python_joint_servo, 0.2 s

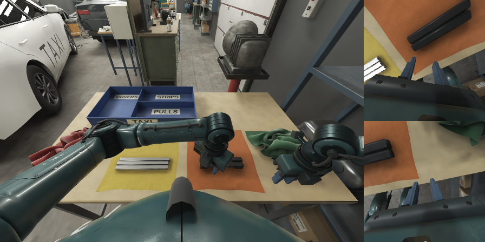R joints 82 89 -101 137 -104 78 50, 280 -329 86, 0 0 -100, 0 -100 0, 29. L joints 64 -1 -81 98 63 -100 51, 329 -96 81, 2 -2 -100, -68 -73 0, 43. Torso joints 398. Base. Head 0 45. Camera 111 0 528, 71 0 -71, 0 -100 0
right.servo_j([1.426, 1.545, -1.755, 2.386, -1.817, 1.353, 0.872])
right.gripper.move(0.029)
left.servo_j([1.109, -0.013, -1.422, 1.715, 1.102, -1.753, 0.891])
left.gripper.move(0.043)
torso.move(0.398)
base.move(0.000, 0.000, 0.000)
head.move(-0.001, 0.785)

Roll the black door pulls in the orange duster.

right.servo_j([1.408, 1.514, -1.771, 2.392, -1.848, 1.335, 0.916])
left.servo_j([1.135, 0.018, -1.450, 1.770, 1.141, -1.747, 1.080])
left.gripper.move(0.039)
torso.move(0.396)
